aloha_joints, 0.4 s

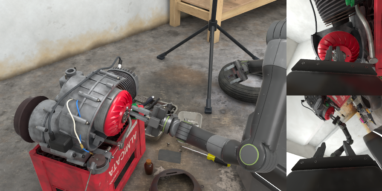R joints 26 3 37 102 -105 -165, 456 -37 315, -21 95 23, -67 3 -74, 58. L joints -20 35 96 -97 -38 17, 436 550 405, 85 48 20, -6 46 -88, 13. Torso joints 229. Camera -332 1044 1117, 67 -47 -58, -60 -80 -4
[-0.346, 0.602, 1.670, -1.701, -0.660, 0.297, 0.11, 0.445, 0.056, 0.649, 1.783, -1.834, -2.885, 0.53, 0.229]

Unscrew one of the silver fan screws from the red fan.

[-0.353, 0.610, 1.693, -1.667, -0.663, 1.086, 0.07, 0.446, 0.055, 0.649, 1.782, -1.834, -2.884, 0.53, 0.229]
